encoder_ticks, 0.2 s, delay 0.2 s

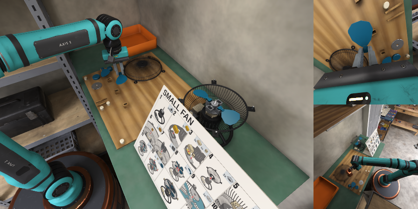R joints -18 -7 106 2 81 -56, 559 170 124, 0 4 -100, -96 28 1, 15. Base. Camera 385 -523 637, 31 59 -74, 86 -51 -5
1844,1967,3249,2073,2964,1408,15,0,0,2048

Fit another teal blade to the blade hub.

2000,1997,3187,2062,3003,1481,0,0,0,2048
